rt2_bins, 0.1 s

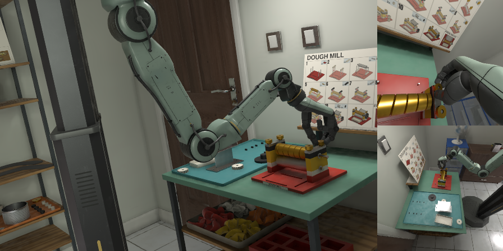R 643 98 908, 0 -1 -100, 99 -13 0, 15, tips 18 39 148, 31 73 149, 8 73 149, -13 50 71. Base. Camera -1 -1158 1300, 16 97 -20, 97 -19 -16

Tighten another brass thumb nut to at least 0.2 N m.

0 128 128 129 128 129 123 254 128 127 129 128 129 129 128 128 128 128 128 127 128 128 128
